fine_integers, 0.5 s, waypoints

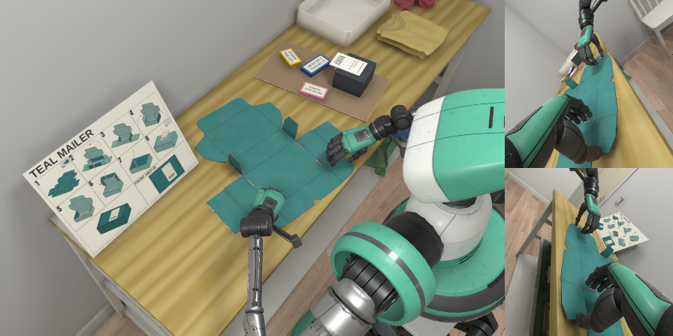R 397 -164 32, 23 15 -96, 39 89 23, 53, tips 14 11 124, 21 78 125, 4 78 125, -12 79 122, -28 81 109. L 404 130 37, 24 -13 -96, -35 91 -21, 53, tips 13 -10 125, 21 -78 126, 4 -78 126, -12 -79 122, -27 -81 109. Base. Camera -33 614 1149, 43 -40 -81, -67 -74 1
39699,-16441,3240,6213,28690,2873,5254,1365,1078,12416,2099,7833,12501,409,7832,12514,-1242,7918,12175,-2763,8112,10902,40410,12952,3678,-5646,28652,-2551,5328,1315,-986,12463,2095,-7817,12555,415,-7810,12550,-1240,-7886,12166,-2715,-8116,10901,0,0,0

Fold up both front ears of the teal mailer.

39505,-14814,7575,6236,27960,5484,3827,1858,2223,12435,2096,7836,12498,406,7868,12515,-1244,7904,12172,-2762,8114,10901,40220,11372,8038,-5748,27927,-5251,4066,1717,-2282,12321,2094,-7814,12496,412,-7892,12507,-1244,-7852,12164,-2713,-8118,10899,-6,-7,-1
